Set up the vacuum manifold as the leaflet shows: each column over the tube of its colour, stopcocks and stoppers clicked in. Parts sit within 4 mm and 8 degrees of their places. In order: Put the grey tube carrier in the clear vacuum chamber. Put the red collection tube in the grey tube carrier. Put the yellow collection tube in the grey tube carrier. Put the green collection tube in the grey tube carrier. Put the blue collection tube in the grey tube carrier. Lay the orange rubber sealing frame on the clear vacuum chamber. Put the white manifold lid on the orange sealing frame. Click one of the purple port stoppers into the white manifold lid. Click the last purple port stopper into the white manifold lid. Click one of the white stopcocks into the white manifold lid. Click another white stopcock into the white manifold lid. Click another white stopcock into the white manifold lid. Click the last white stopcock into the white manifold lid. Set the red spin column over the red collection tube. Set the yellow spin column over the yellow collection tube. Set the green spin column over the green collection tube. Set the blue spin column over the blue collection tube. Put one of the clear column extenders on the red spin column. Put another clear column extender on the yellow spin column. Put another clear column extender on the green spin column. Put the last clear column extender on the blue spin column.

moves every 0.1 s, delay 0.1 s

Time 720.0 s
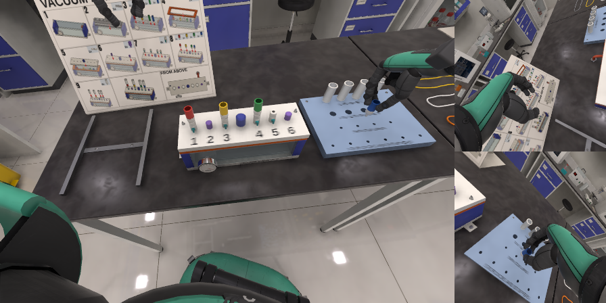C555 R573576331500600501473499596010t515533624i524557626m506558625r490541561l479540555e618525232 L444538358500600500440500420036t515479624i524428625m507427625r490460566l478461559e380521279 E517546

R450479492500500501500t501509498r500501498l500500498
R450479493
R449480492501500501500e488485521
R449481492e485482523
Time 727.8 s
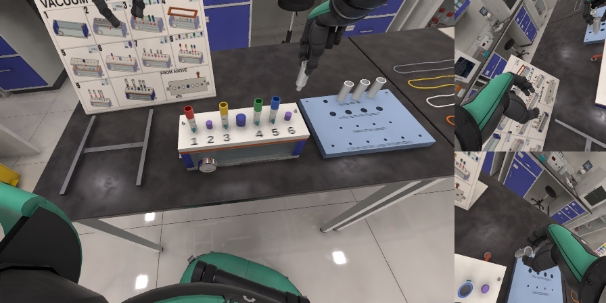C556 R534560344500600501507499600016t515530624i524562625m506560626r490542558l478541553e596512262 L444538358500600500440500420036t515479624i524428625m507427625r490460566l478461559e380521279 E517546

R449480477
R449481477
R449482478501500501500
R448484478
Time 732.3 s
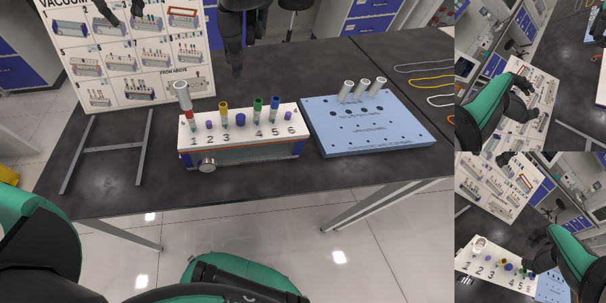C556 R499549328502600500492500600032t515523625i524570625m506571625r490540566l479539560e577502271 L444537358500600500440500420036t515479624i524428625m507427625r490460566l478461559e380521278 E517546

R551514520500489501500e539520483
R552515520500489501500e535521482
R552516520499489500500e531521482
R551516520500489500500e526520483
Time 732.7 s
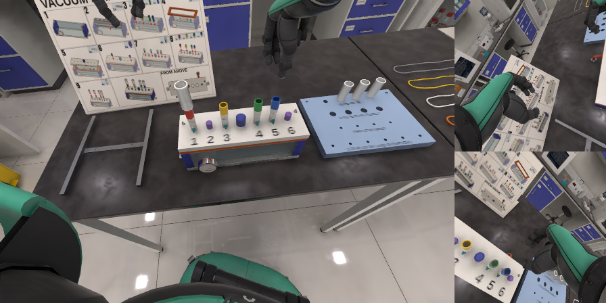C555 R520555337501600500476500597032t515523625i524570625m506571625r490540566l479539559e593511264 L444538358500600500440500420036t515479624i524428625m507427625r490460566l478461559e380521279 E517546

R550517519500489500500e522519484
R550517519500489500500
R551517519500489500500
R551518519500489500500
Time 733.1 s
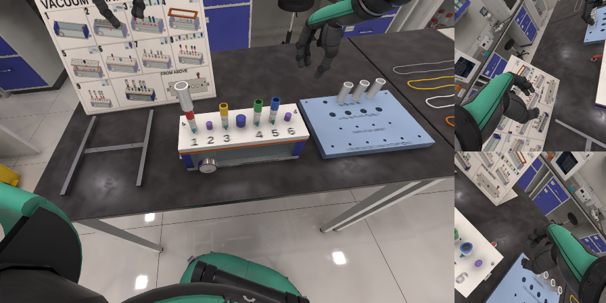C555 R541562345501600500461501592032t515523625i524570625m506571625r490540566l479539559e603519258 L444538358500600500439500420036t515479624i524428625m507427625r490460566l478461559e380521279 E517546

R550519519500489500500
R549520519500490500500
R548521519500491500500
R544522517500492500500
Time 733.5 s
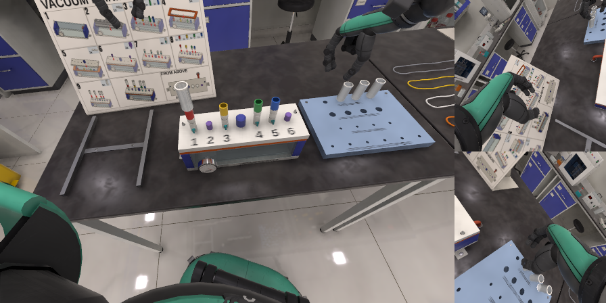C555 R561570353500600500449500586032t515523625i524570625m506571625r490540566l479539559e606527256 L444538358500600500440500420036t515479624i524428625m507427625r490460566l478461559e380521279 E517546

R537523514500493500500
R523522509500495500500
R510521504e498507502
R501520500e500505500
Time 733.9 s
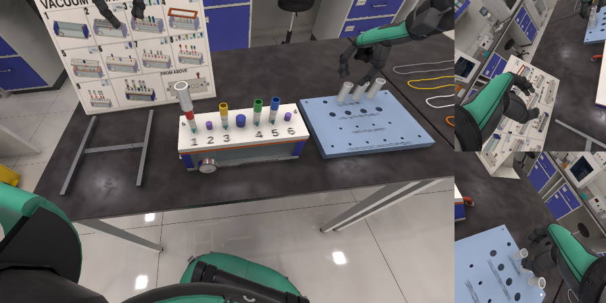C555 R574578358500600499442500581032t515523625i524570625m506571625r490540566l479539559e604533258 L444538358500600500440500420036t515479624i524428625m507427625r490460566l478461559e380521279 E517546

R500517499e501505499
R500511499
R500505500
hold
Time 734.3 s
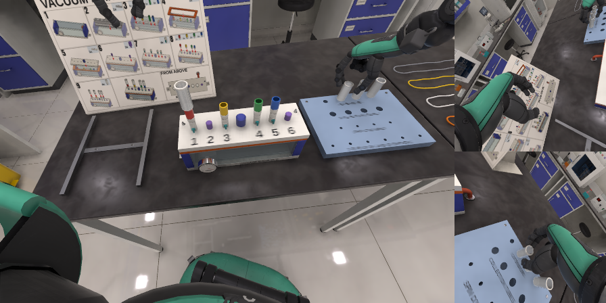C555 R574585358500600500441500581032t515523625i524570625m506571625r490540566l479539559e604535258 L444538358500600500440500420036t515479624i524428625m507427625r490460566l478461559e380521279 E517546

hold
R499499500
R499499501
R499499501
hold
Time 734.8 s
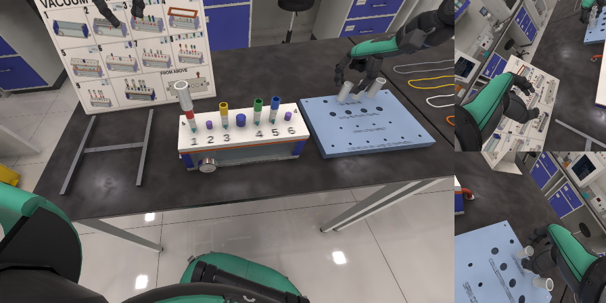C555 R574585359500600500442500581032t515523625i524570625m506571625r490540566l479539559e604535259 L444538358500600500440500420036t515479624i524428625m507427625r490460566l478461559e380521279 E517546

hold
Rt500504500i500498501m500497500
Rt500506500i500496501m500495500
Rt500506500i500495500m500495500
Rt500506500i500493500m500495500
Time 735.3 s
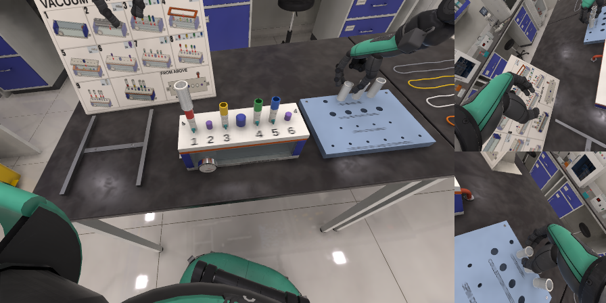C555 R574585359500600500442500581027t515526625i524568626m506568626r490540566l479539559e603535259 L444538358500600500440500420036t515479624i524428625m507427625r490460566l478461559e380521279 E517546

Rt500505500i500493500m500495500
Rt500505500i500493500m500495500
Rt500500499i500499499m500494499
Rt501507498i499496498m500498499
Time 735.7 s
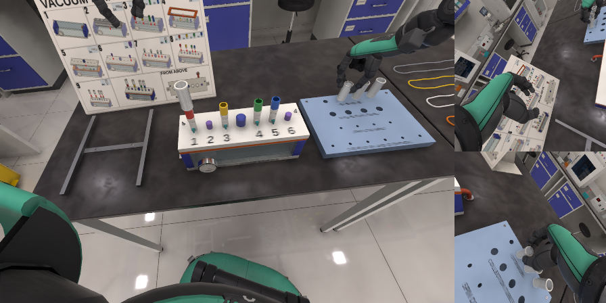C555 R574585359500600500442500581017t515530625i524562627m506562626r490540566l479539559e603535259 L444538358500600500440500420036t515479624i524428625m507427625r490460566l478461559e380521279 E517546

Rt501511497i499495498m500498498r500500497l500500498
Rt501510498m500500499
R500498500t501508498i499496499m500499499r500500497l501500497
R500493500t501507498i499495499m500498499r500500497
